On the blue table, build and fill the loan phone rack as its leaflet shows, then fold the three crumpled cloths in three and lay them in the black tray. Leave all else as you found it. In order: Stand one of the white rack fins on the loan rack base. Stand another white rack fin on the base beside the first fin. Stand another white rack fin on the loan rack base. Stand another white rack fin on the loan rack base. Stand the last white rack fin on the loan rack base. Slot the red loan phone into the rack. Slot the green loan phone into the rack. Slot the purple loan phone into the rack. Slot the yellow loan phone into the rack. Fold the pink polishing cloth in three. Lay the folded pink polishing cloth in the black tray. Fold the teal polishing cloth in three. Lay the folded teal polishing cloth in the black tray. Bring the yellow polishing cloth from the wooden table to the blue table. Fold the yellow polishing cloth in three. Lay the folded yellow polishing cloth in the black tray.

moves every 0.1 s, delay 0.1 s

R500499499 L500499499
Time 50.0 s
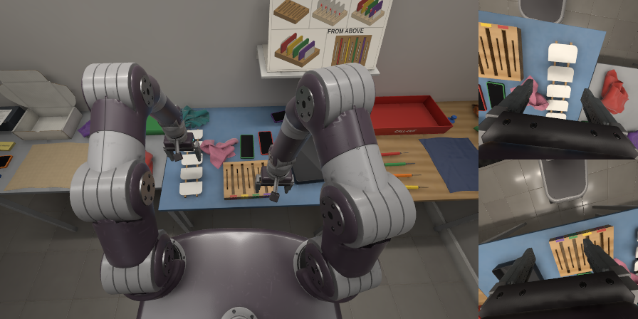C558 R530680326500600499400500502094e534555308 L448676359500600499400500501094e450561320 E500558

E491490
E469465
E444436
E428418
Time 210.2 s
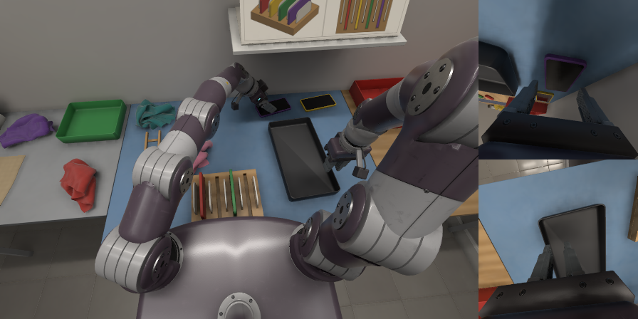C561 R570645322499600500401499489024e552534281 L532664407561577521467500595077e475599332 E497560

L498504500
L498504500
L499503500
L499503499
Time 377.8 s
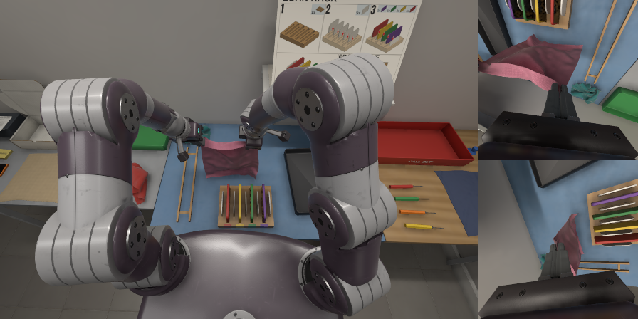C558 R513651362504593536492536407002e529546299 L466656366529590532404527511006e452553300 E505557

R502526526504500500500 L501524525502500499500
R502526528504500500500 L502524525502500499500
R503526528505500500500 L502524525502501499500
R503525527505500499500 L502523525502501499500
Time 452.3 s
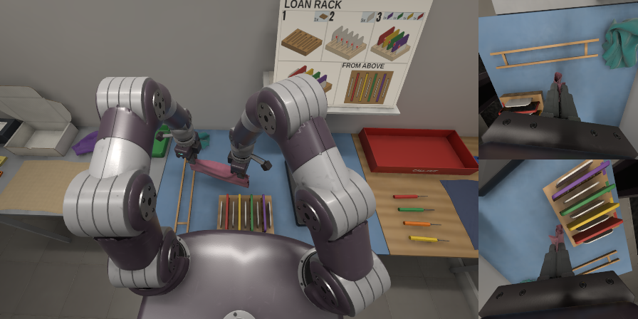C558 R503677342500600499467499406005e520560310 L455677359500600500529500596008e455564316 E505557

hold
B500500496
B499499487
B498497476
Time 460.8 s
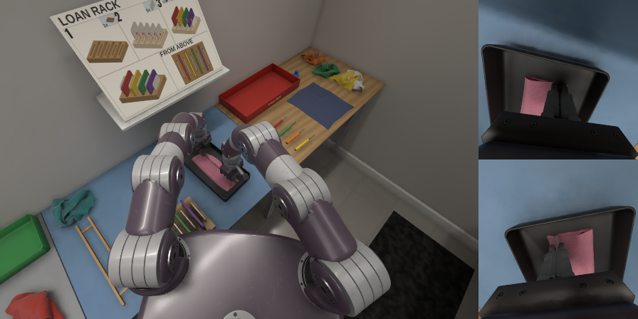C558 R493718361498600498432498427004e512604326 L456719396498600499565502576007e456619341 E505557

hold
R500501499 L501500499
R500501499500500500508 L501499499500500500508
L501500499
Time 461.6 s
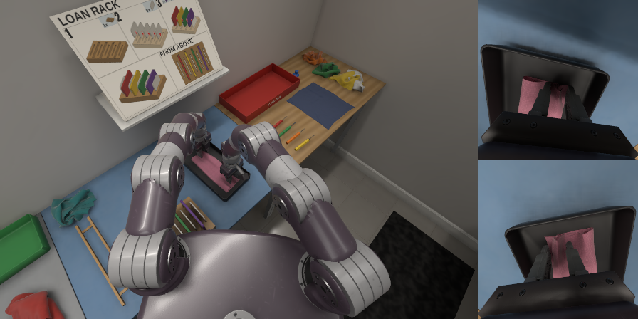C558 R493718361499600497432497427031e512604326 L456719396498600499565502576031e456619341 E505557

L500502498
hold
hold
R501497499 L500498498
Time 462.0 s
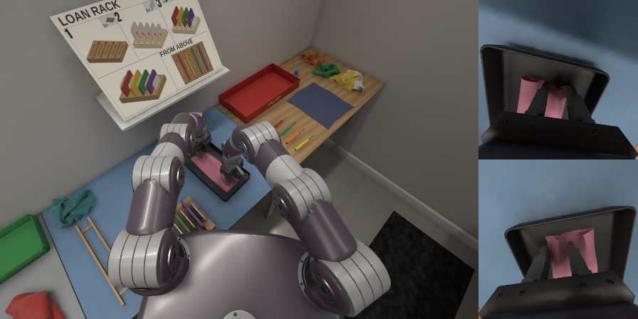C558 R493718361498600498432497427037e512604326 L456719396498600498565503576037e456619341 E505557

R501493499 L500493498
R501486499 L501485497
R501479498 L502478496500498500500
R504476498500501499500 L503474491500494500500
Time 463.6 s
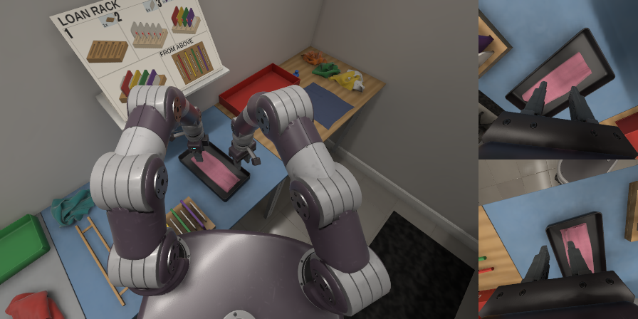C558 R504684360500600500424500435037e521573319 L459688372500600500501500600045e457577328 E505557

R506489498 L503486480499484500505
R503494499 L502487480500484500500
L502488482500485500500
L502491486499488500500
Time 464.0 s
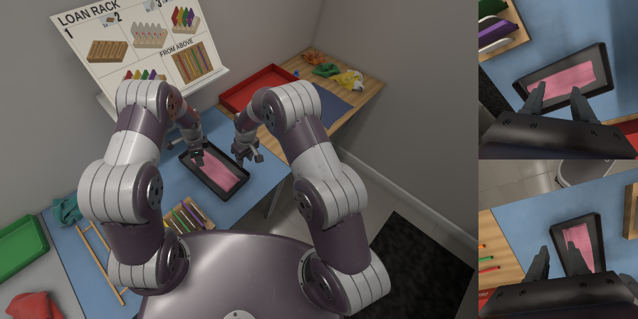C558 R506680360500600500423500436037e523569318 L460682364500600501477500597050e458569322 E505557

L501494490499492500500
L501496495
L501498498500499500500
hold
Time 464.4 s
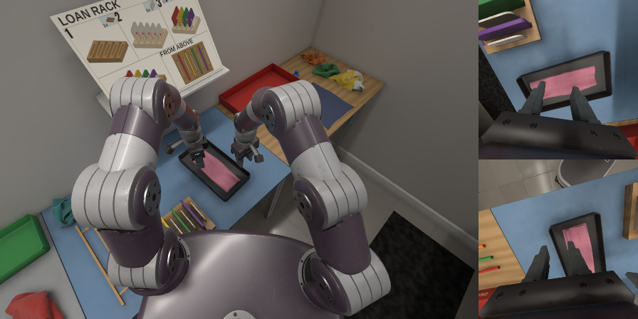C558 R506680360500600500423500436037e523569318 L461680361500600500467500594050e458566319 E505557

hold
B500500503
B501501510
B501503521
B502505533
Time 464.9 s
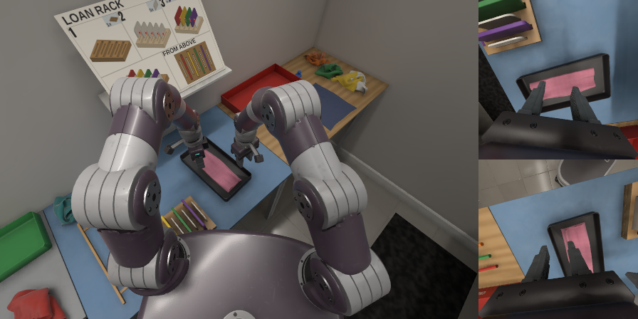C558 R506680360500600500423500436037e523569318 L460680361500600500467500594050e458566319 E505557

B503506544
B503507553
B503508561
B503509567
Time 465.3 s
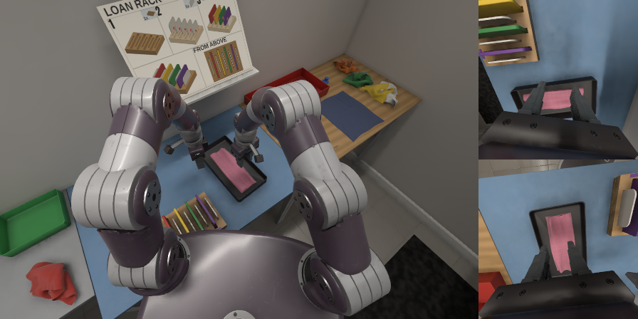C558 R506680359500600500423500436037e525569317 L460680361500600500467500594050e460566319 E505557

B504510572
B504510575
B504510577
B504510576
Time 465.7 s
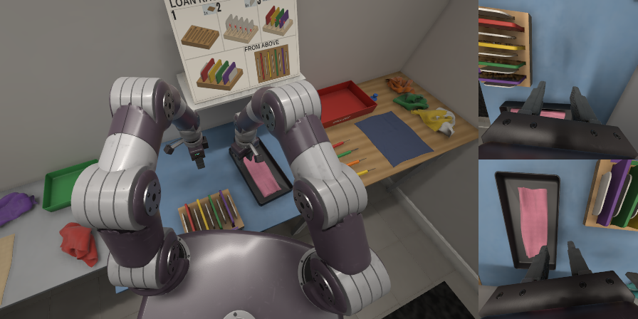C558 R506680359500600500423500436037e525569317 L461680361500600500467500594050e461566319 E505557

B504510575
B504510571
B503509565
B503508558
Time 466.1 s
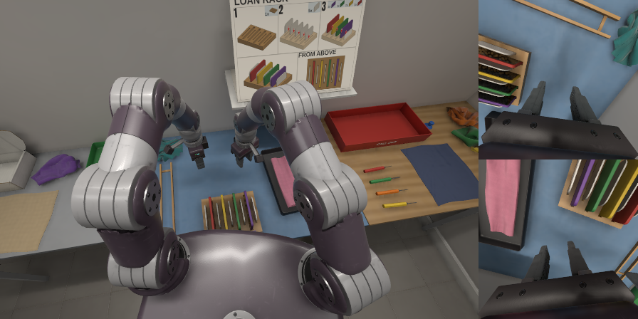C558 R506680359500600500423500436037e525569317 L461680361500600500467500594050e460566319 E505557

B503506550
B502505540
B501504530
B501502519
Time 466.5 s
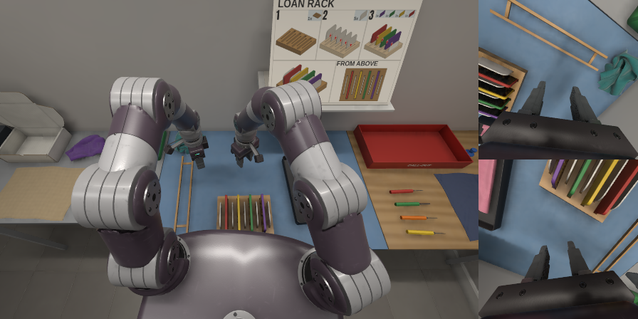C558 R506680359500600500423500436037e524569317 L461680360500600500467500594050e459566319 E505557

hold
hold
hold
hold
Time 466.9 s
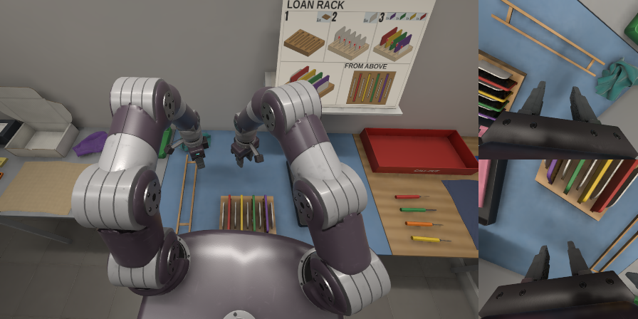C558 R506680360500600500423500436037e523569318 L461680361500600500467500594050e458566319 E505557

hold
L499501504501501500500
L499504510502503501497
L498507518503504501500
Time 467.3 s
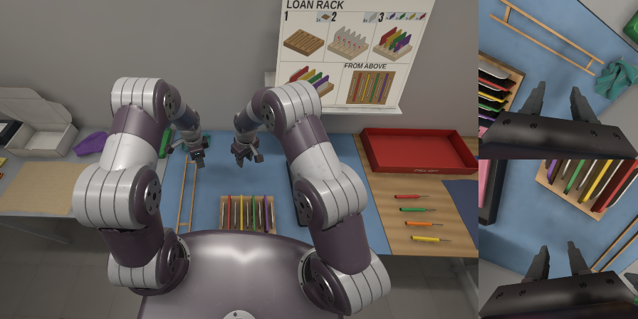C558 R506680360500600500423500436037e523569318 L460681362500600501468500595050e458567319 E505557

L497510525505506501500
L496511529506507502497
L496511530506507502495
L496511530506507502500
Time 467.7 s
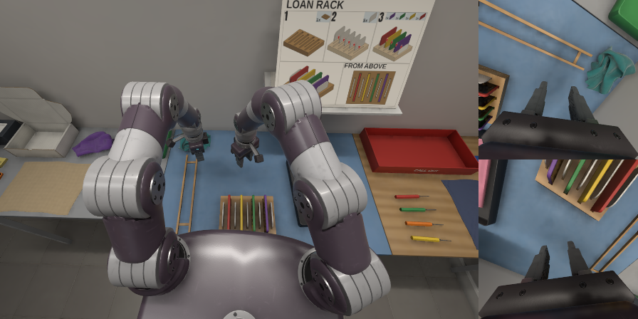C558 R506680360500600500423500436037e523569318 L459686374498600507477493597042e458573324 E505557

L496512529506507501500
L497512527506506501500
L497513523506506502500
L497514520505505502500
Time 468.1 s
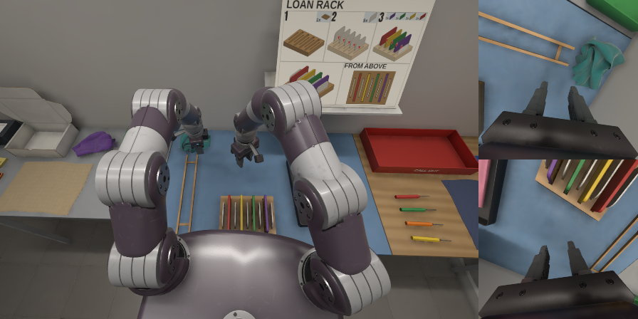C558 R506680359500600500423500436037e523569318 L457692386498599515487485598042e457581330 E505557

L498515518505505501500
L498516517505505501500
L498516517504504501500
L498515517504504501500
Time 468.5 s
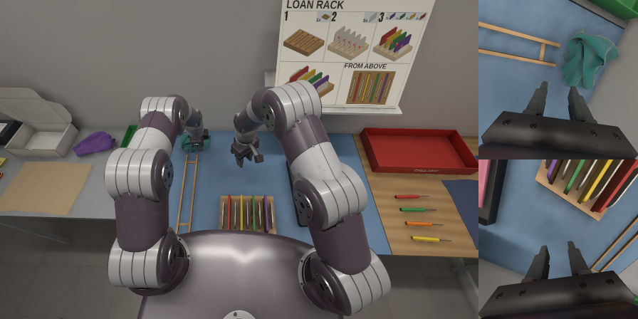C558 R506680359500600500423500436037e523569318 L456699394497598521494479598042e457590334 E505557

L498514516504504501500
L499511511503503501500
L500506507503502500500
L500502503502501500500
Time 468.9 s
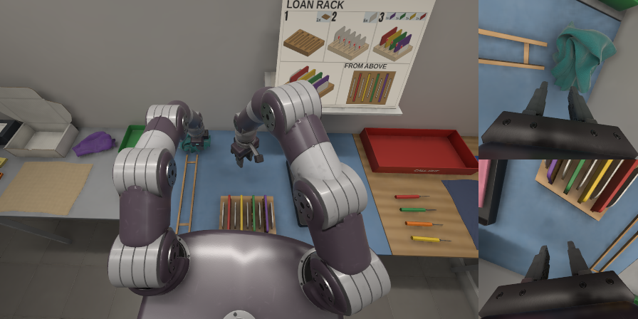C558 R506680359500600500423500436037e523569318 L455705400498597525500475597042e456598337 E505557

hold
hold
L501499499500501500500
L502501500499503500500
L502503500499505501500
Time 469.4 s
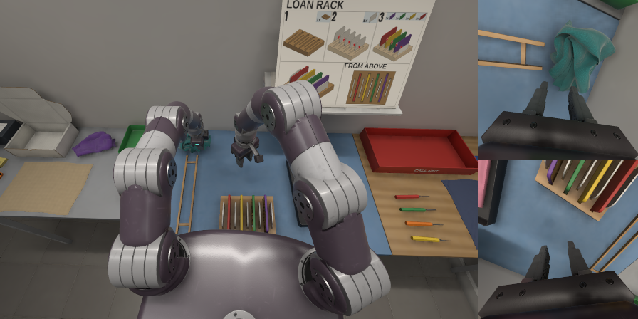C558 R506680359500600500423500436037e523569318 L455706401498597526501474597042e456599337 E505557

L502504501499506501500
L502503501499506501500
L502504501499506501500
L503503501499506500500
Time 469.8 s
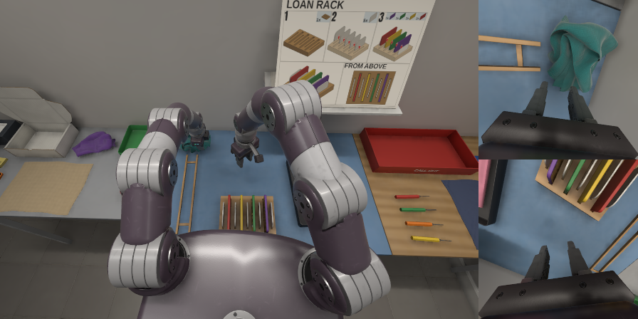C558 R506680359500600500423500436037e523569318 L456708402499597524509476597042e456602338 E505557

L502504501498506500500
L502503501498506501500
L502504500499506501500
L502503501499505501500
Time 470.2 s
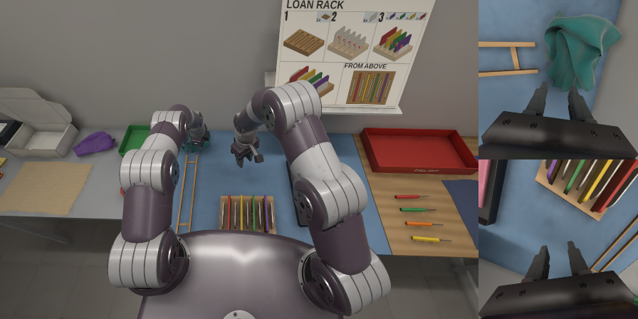C558 R506680359500600500423500436037e523569318 L456710403500598521518479596042e456606339 E505557

L502504501499505501500
L502504501499506501500
L502504501499506500500
L502504501499506500500
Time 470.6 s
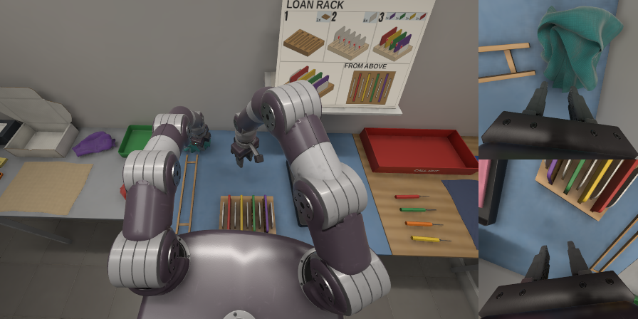C558 R506680359500600500423500436037e523569318 L457712404501598520527481594042e456609340 E505557

L501503501499504501500
L501504500499502501500
L501504501
L501504500500501500500
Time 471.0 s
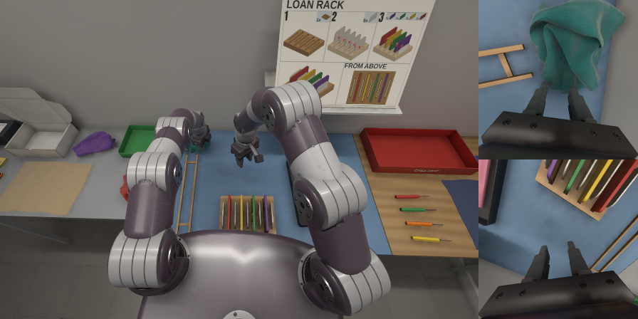C558 R506680359500600500423500436037e523569318 L457714404501598517533483593042e456613340 E505557

L501505500
L501504500
L501504500
hold
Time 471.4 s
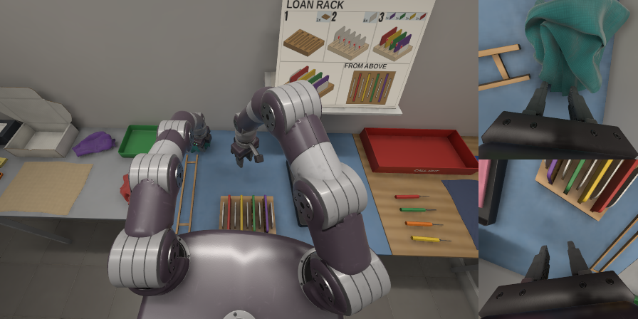C558 R506680359500600500423500436037e523569318 L458717405502599517534483593042e456616340 E505557

L500500499
L500499499
hold
hold
L501500499
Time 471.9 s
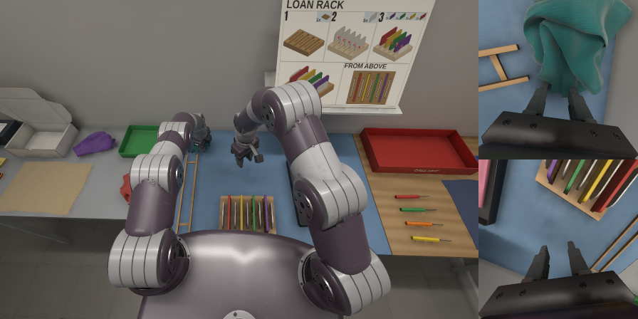C558 R506680359500600500423500436037e523569318 L458718405502598517534483593042e456617340 E505557

L501502499
L501503499
hold
L500500499
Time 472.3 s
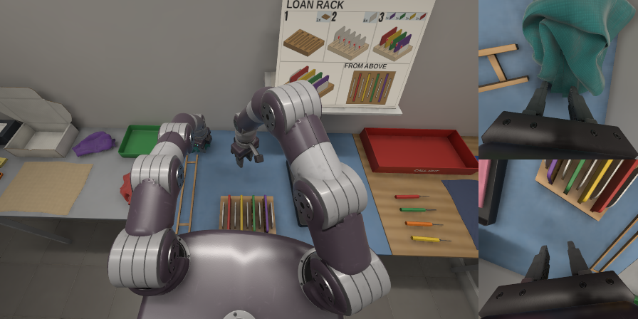C558 R506680359500600500423500436037e523569318 L458719405502598517534483593042e456618340 E505557

L500501499
hold
hold
L500501499500501500490
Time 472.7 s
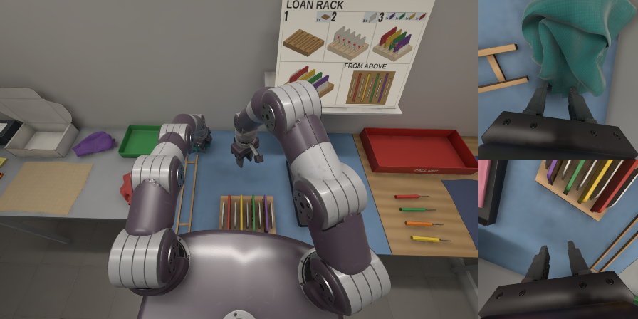C558 R506680359500600500423500436037e523569318 L458719406502598517534483593042e456619341 E505557

L500501499500501500490
L501500499501500500497
hold
hold
